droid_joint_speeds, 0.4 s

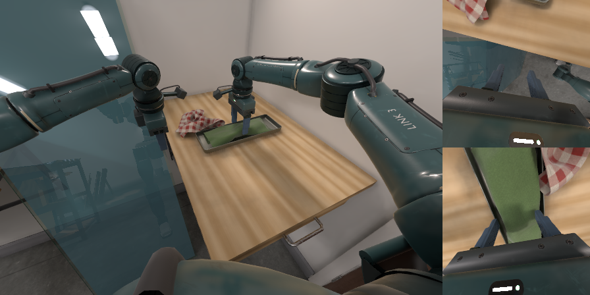R joints 97 23 -112 47 108 -82 -77, 624 -243 869, -1 -1 -100, 99 15 -1, 76. L joints 91 14 -86 73 83 -91 -23, 554 41 915, 13 2 -99, -98 -14 -13, 49. Torso joints 316. Base. Head -16 42. Camera 110 -23 1251, 72 -20 -67, -27 -96 0

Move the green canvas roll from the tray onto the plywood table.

[0.00, 0.00, 0.00, 0.00, 0.00, 0.00, 0.00, 0.31, 0.00, 0.00, 0.00, 0.00, 0.00, 0.00, 0.00, 0.55, 0.000, 0.000, 0.000, 0.000, 0.00, 0.00]
